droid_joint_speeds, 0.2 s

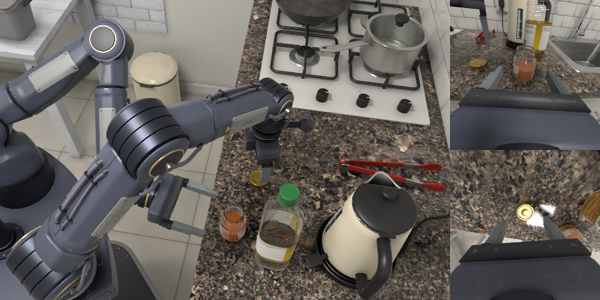R joints -11 40 -10 76 -14 66 -142, 558 -203 77, 0 0 -100, -47 -88 0, 77. L joints -17 74 37 120 1 -70 127, 380 -230 57, 63 -76 -17, -77 -64 0, 92. Torso joints 528. Camera 157 -594 869, 36 48 -80, 81 -58 2

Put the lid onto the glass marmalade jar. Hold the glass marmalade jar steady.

[0.06, 0.11, 0.00, 0.09, -0.01, -0.21, 0.01, 0.30, -0.06, 0.12, -0.06, -0.32, -0.05, 0.18, 0.03, 0.16, 0.002]
